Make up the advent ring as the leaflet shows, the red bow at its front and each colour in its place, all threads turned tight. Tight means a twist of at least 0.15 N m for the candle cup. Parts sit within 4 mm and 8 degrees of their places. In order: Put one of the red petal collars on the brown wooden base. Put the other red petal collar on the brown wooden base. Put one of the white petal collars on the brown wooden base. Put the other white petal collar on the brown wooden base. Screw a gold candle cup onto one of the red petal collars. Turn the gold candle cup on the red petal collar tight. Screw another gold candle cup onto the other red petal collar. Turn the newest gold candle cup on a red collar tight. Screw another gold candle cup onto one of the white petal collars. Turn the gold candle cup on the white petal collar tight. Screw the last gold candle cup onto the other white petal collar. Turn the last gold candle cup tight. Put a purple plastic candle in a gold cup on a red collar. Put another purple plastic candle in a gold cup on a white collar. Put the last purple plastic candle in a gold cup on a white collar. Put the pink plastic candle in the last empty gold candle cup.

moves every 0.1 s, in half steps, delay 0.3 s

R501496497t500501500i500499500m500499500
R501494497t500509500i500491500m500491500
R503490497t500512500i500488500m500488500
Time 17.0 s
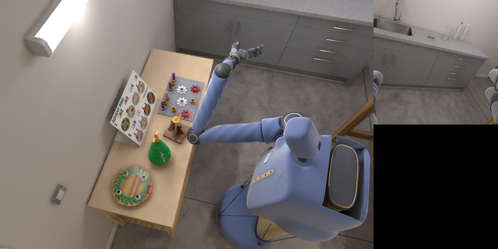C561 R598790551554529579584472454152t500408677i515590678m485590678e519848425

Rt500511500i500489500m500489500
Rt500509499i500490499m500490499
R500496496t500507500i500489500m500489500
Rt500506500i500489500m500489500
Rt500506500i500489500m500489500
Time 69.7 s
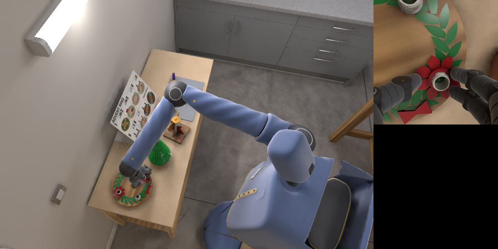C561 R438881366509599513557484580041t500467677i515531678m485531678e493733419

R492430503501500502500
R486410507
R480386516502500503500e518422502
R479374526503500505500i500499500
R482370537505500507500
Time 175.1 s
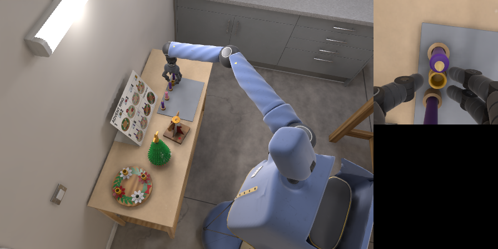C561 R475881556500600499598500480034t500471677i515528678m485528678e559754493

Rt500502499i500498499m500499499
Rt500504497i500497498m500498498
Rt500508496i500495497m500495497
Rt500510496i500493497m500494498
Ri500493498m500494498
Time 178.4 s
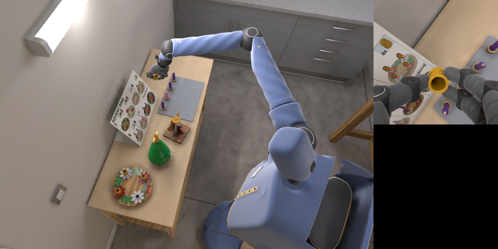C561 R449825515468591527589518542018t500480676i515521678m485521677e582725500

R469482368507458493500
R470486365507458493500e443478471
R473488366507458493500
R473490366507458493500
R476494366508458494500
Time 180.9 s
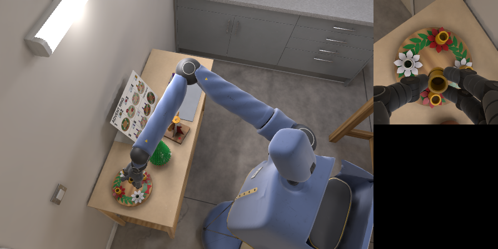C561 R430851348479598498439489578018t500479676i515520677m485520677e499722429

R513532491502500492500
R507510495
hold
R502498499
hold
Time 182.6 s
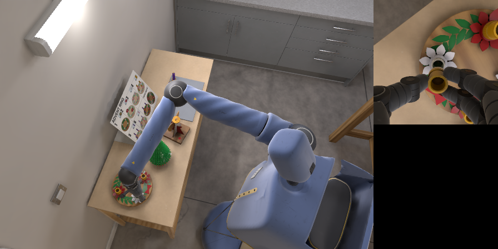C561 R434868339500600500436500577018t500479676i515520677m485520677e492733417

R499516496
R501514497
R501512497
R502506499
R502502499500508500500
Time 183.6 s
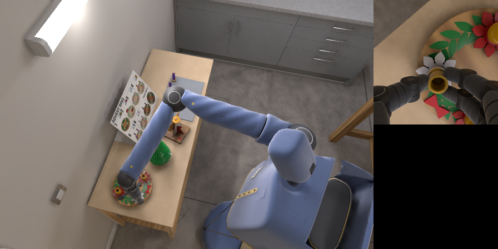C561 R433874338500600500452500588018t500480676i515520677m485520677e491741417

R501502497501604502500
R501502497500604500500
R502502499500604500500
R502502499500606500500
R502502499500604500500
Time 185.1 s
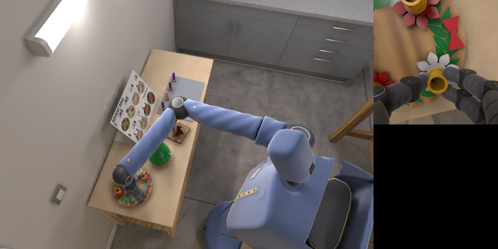C561 R431875339499600500573500432018t500479676i515519677m485519677e496772424

R505502497500600500500e499500498
R505502497500600500500e502508499
R505500497500600500500e502506499
R505502497500598500500e502506499
R505502497498600501500e500504500
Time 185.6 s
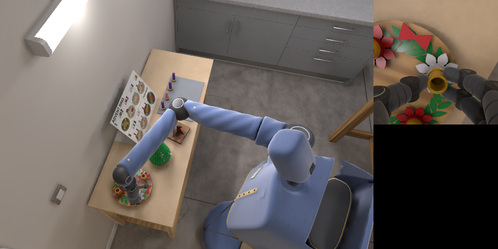C561 R432875339499600500492500400018t500479676i515519677m485519677e496772424

R505500497498600501500e500506500
R505500497500600500500e499502498
R504502495500600500500e499506496
R504500495500600500500e501506497
R504500495498570501500
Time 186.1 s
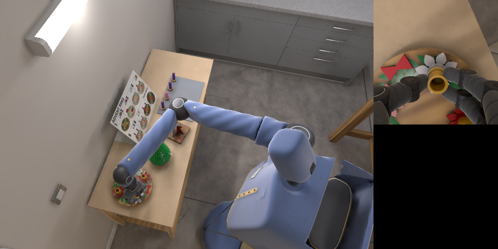C561 R432875339500600500417500444018t500479676i515520677m485520677e496772424

R502502496500532500500e500502500
hold
R502500496
Ri500494498m500496499
Rt500503499i500497500m500498500
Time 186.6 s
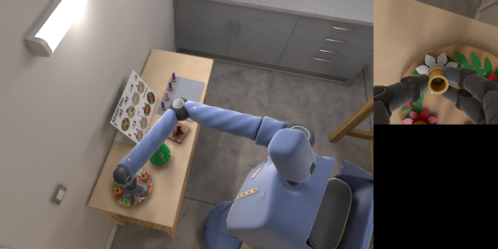C561 R433875339500600500400500501017t500480676i515520677m485520677e496772424

Rt500499500i500501500m500501500
Rt500498500i500502500m500502500
Rt500497500i500503500m500503500
Ri500502500
hold
Ri500499500
R502498499500498500500i500499500
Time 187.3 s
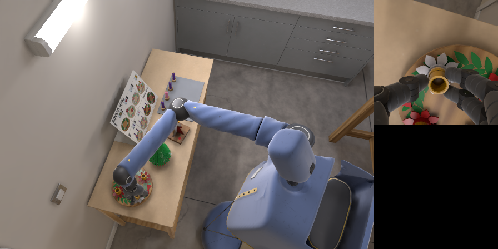C561 R433875339500600500400500501024t500477676i515523677m485523677e496772424

R502498499500472500500e494464499
R500498500500436500500e491442497
R497494499500410500500
R500496500500400500500t500499500m500499500
R500496500500396500500t500498500i500501500e494464495
R498496501500396500500m500500501
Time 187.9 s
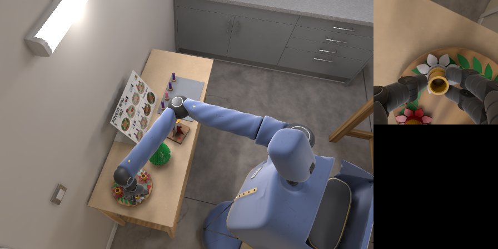C561 R433875339500600500404500471024t500476676i515523678m485524677e494764423

R497498499500396500500t500498500i500502500m500501500
R497498499500396500500e492460488
R499498498502396499500m500501500
R499496498502396499500
R499498496499398498500
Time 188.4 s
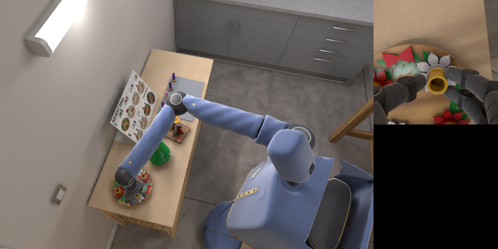C561 R432875339500600500467500406027t500474676i515524678m485524678e493754421

R498496497500400500500e495458482
R499496498500406500500e495466482
R501496497500410500500
R501498497500406500500
R501498494500398500500
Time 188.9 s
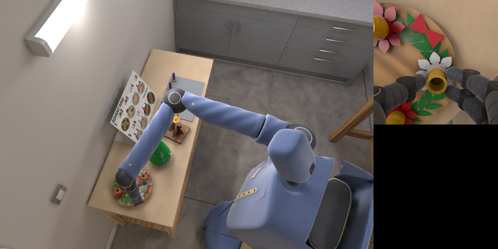C561 R432875339500600500556500417028t500474676i515525678m485524678e491743417

R501496494500394500500
R502496496500392500500
R502496496502392499500
R502496496500392500500
R502496496500392500500e498454462
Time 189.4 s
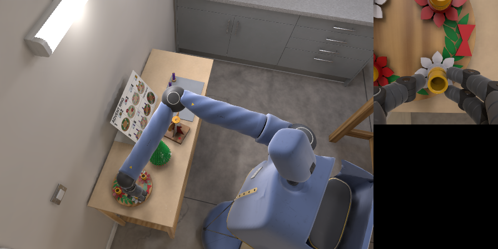C561 R431875338500600500600500494028t500474676i515525678m485524678e490732411

R503498498500392500500
R503496498500390500500e500450454
R503496498500388500500
R503496498500388500500
R503496498500386500500
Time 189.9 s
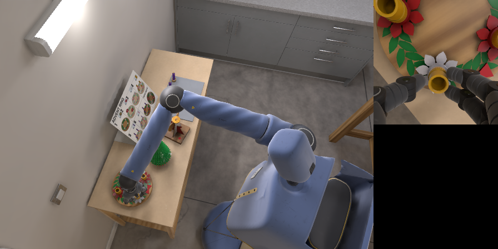C561 R432875338500600500560500580028t500474676i515525678m485524678e490719400

R503496501500410500500
R502496499500454500500
hold
hold
Rt500507500i500493500m500492500
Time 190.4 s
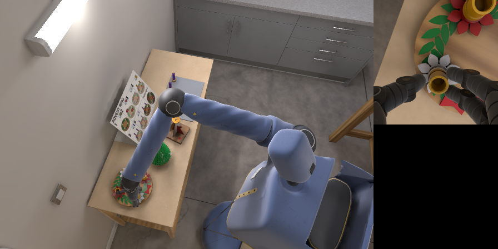C561 R432875338500600500474500597028t500474676i515525678m485524678e491709390

Rt500501500i500500501m500499500
Rt500504499i500497499m500496499
R503498498t500506497i500496498m500495497
R502498499500526500500m500494498
R501498497500570500500t500504499i500497499m500496499e497532534
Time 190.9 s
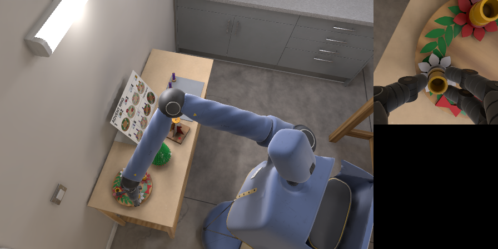C561 R432875338500600500473500596023t500477676i515522678m485522678e491709390

R499498498498600501500m500496499
R500500500498612501500t500504499i500496499m500494498
R502500499500614500500t500505498i500495499m500493498e497556548
R502500499500612500500t500506498m500492498
R501500497500610500500m500493498
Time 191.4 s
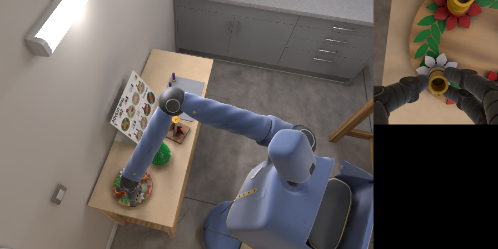C561 R432875338500600500524500597019t500479675i515521677m485522677e490716399

R501500497500610500500t500508497i500493498m500492498e499554534
R502500499500610500500
R501500497500608500500
R502500499500610500500
R502500499500612500500
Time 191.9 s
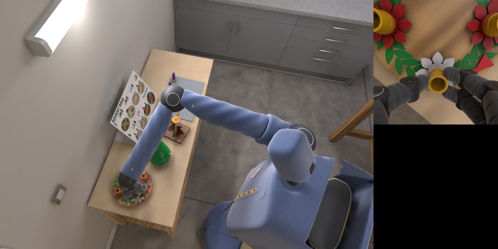C561 R431875339500600500595500531018t500479675i515520677m485520677e490729410

R503500498501610502500e503554522
R503500498501608502500
R502500496500606500500
R502500496500604500500e502548513
R503500498500604500500
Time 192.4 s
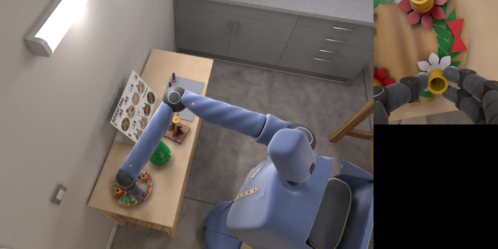C561 R432875339500600500584500446018t500479675i515519677m485520677e491741417

R503500498500604500500
R503500498500604500500e504546509
R503502498500604500500
R503500498501602502500
R503500498501602502500
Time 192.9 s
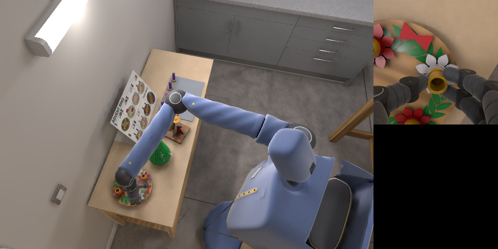C561 R432875339500600500495500400018t500479675i515519677m485519677e493755422

R502500496500600500500e503536501
R502502496500602500500
R503500498500600500500
R503500498500598500500
R503500498500570500500i500496499
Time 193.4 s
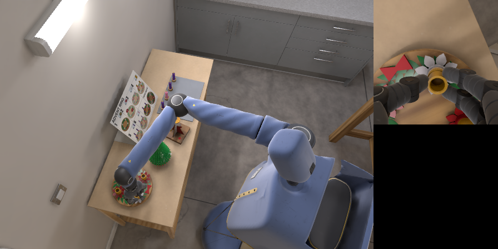C561 R433875339500600500417500445017t500479675i515519677m485520677e495765423

R502500499502532499500
Rt500508498i500499500m500489497
hold
Rt500507498m500489497
Rt500503499m500495499
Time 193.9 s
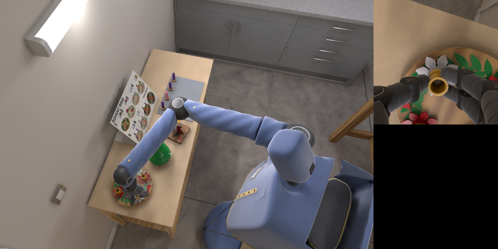C561 R433875338500600500400500500016t500480675i515516676m485522678e495771424

Rt500499500i500500499m500500499
Rt500498500i500502500m500502500
Rt500497500i500503500m500503500
Rt500496499i500505500m500503500
R501498504501500502500t500496500m500503500
Rt500498500i500504501
Ri500503500e500494500
R502484499i500501500e496474498
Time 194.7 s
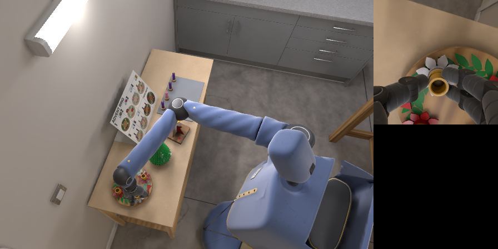C561 R433876338500600500400500501023t500476675i515519676m485526678e495771423

R501464497t500501500i500499500m500499500e492442498
R501440497498492508500e500404517
R504420499498480521500i500499500e510396539
R508406504498470536500t500498501i500502501e529412567
R513408508499464547500t500497501i500503501e544438584
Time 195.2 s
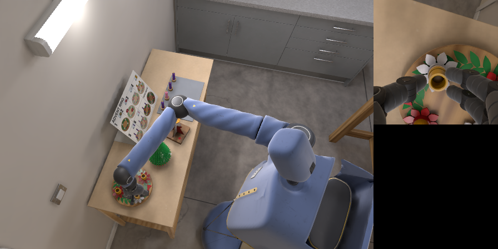C561 R433871339499600500400499500027t500476675i515523676m485527678e495759425

R510400515501460555500t500497501i500504501
R513404518506460554500t500498501i500503501
R515396526514456549500
R516386533525452536500e553422563
R515382543535448522500e553400549
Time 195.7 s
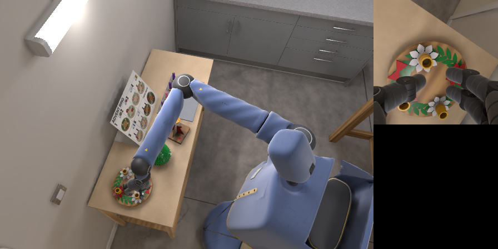C561 R434850341467594496409467475029t500474676i515524677m485526678e502742440

R516382555540446509500e558392542
R521388566546444503500e567398544
R523392576547444501500e573408547
R526402587550442499500e580416549
R527410596551440496500t500499500e587424549
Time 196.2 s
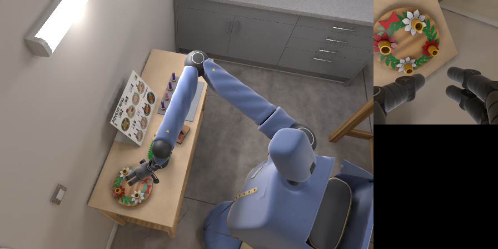C561 R438818353443582495447459426031t500473677i515526678m485526678e520714457

R529422602553442495500e590436550
R531430608554440494500e594446552
R532442614554440494500e596458551
R533452618555438491500e597468552
R534464620555440489500e593480550
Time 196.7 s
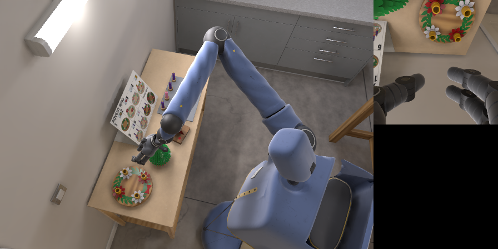C561 R444796376444583502490496401032t500472677i515526678m485526678e538697467

R534474620555440489500e588490546
R534486620554440487500e587498545
R534494620553442485500e583504542
R533504618552442484500e576512540
R532514617551442482500e571520539
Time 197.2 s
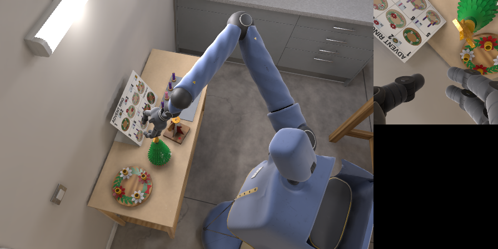C561 R454785410446583513550543425032t500472677i515526678m485526678e568688481

R531526615550444480500e567524537
R530534610548446481500
R528542607547446480500e554552540
R527552606546446478500
R527566603545446477500
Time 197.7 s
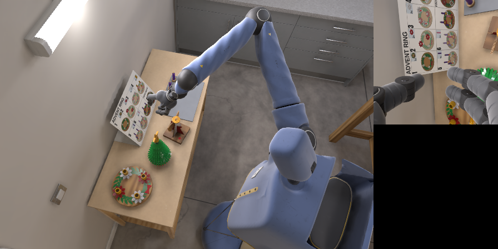C561 R462789443450584523583554485032t500472677i515526678m485526678e587693491

R525578599542444476500
R522586592540446477500e537552525
R518596582538448478500
R514604573536450478500
R512612563532452480500e514562520
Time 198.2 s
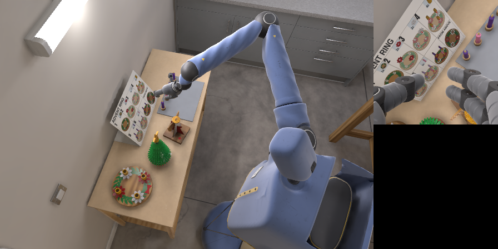C561 R469806471454583530584530545032t500472677i515526678m485526678e598706499

R508616553527454483500e516566520
R507624541520458491500e525574522
R506624533511466498500e529580521
R501620523501478504500e530580518
R496606512496490508500e522578514
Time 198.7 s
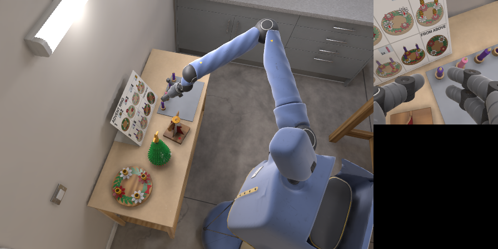C561 R472836489455583534557498582032t500472677i515526678m485526678e602721504

R490576507496496508500e512574511
R486546505e508566509
R490518500
hold
hold
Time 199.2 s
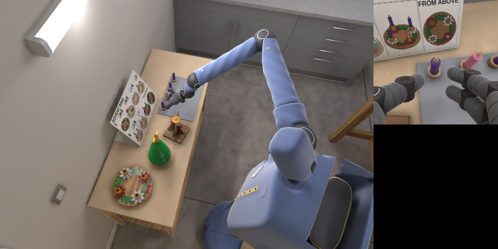C561 R471863495449581528546499589032t500472677i515526678m485526678e605739507

R499496496
hold
hold
R499496496
hold
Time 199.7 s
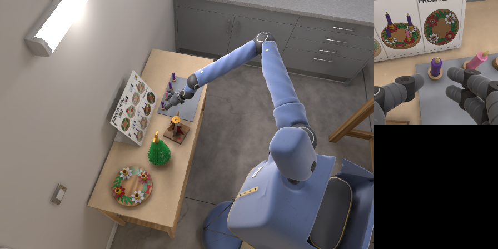C561 R470864495448581527546500589032t500472677i515526678m485526678e605740507

hold
R498498497
R490506500
R482516505
R476524507500498500500
R477526509
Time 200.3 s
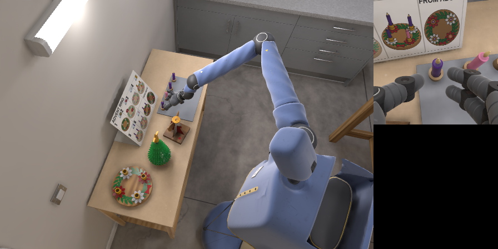C561 R469865495448581527546500589032t500472677i515526678m485526678e604741507

R481524508
R485520506
R485520503
R488516504
R494508502
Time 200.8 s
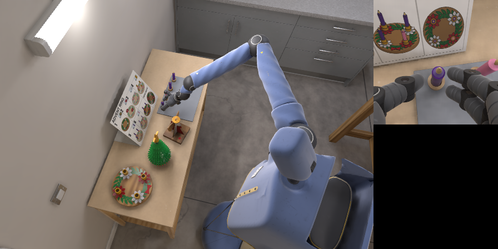C561 R463872497448581526545500589032t500472677i515526678m485526678e598745506

R499500498
hold
Rt500504500i500496500m500496500
Rt500505500i500495500m500495500
Rt500505500m500495500
Rt500505500i500495500m500495500
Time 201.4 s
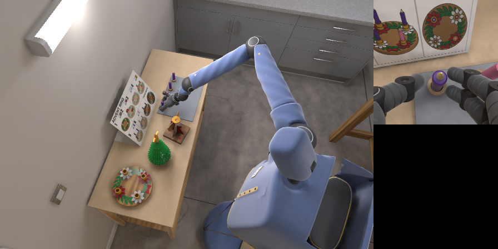C561 R461875498448581527545500589032t500472677i515526678m485526678e596746506

Rt500505500i500495500m500495500
Rt500505500i500495500m500495500
Rt500505500i500495500m500495500
Rt500505500i500495500m500495500
Rt500499500i500500499m500495500
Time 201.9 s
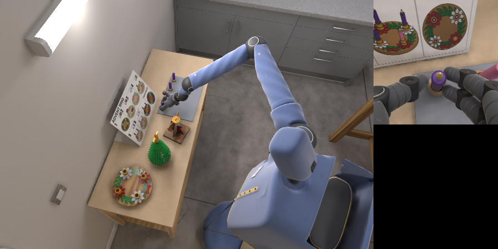C561 R461875498448581527545500589017t500480677i515519678m485519678e596746506

Rt500502499i500498499m500499499
Rt500505497i500496498m500497498
Rt500509497i500494499m500497498
Rt500507498i500496499
hold
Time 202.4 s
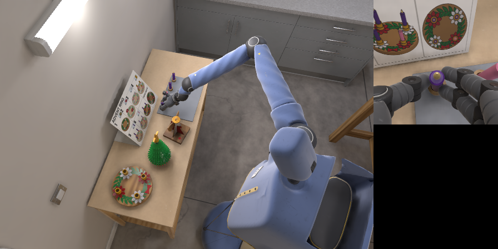C561 R461875498448581527545500589013t500481677i515517678m485515678e596746506

Rt500505498i500495498
Ri500494498
hold
hold
hold
Rt500506498m500496499
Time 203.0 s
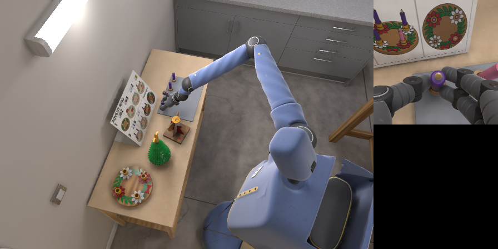C561 R461875498448581527545500589010t500483676i515517678m485515678e596746506

R503496498
Ri500494498
hold
R501496497
hold
R501486497t500507497i500493497
R501470497
R496454498m500495498
R486444497502500499500e491472497
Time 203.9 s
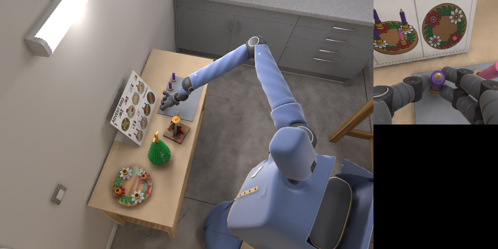C561 R462875498448581527545500589010t500483676i515517678m485515678e597746506

R467432491505498497500
R445418480510496493500
R429412461513496494500
R419414439513496494500
R422424422509492496500e405456464
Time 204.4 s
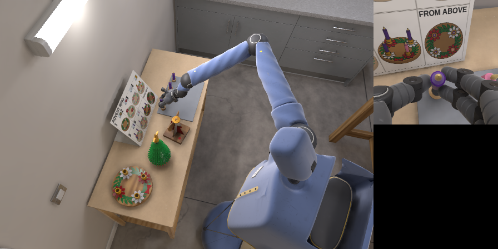C561 R457862498448581528544497590010t500483676i515516678m485514678e592737505

R425432409506490498500e413458463
R432444401502490499500
R436454393500488500500
R438460390498486501500
R439464387498486501500e433486463
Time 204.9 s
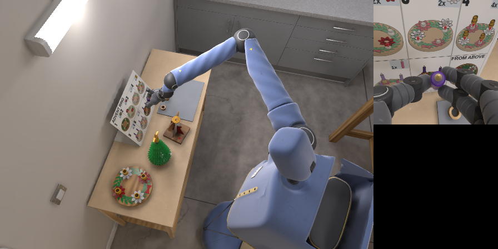C561 R437842480449580530537489592010t500483676i515516678m485514678e570726496

R441470383498486501500e430486458
R443474379498486501500e432490457
R449480380498486501500e436500459
R453484379497486502500e436500457
R455488378497484502500
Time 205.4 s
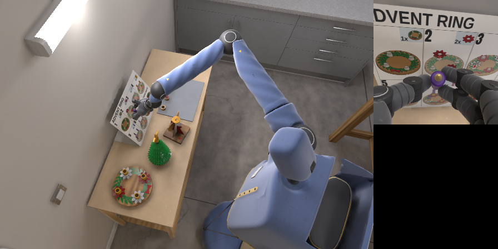C561 R421834451445580523526490596010t500483676i515516678m485514678e551721485

R455490375498484501500
R459494373498486501500
R461500374498486501500
R464504374498486501500e438512446
R467506372497486502500e439514443
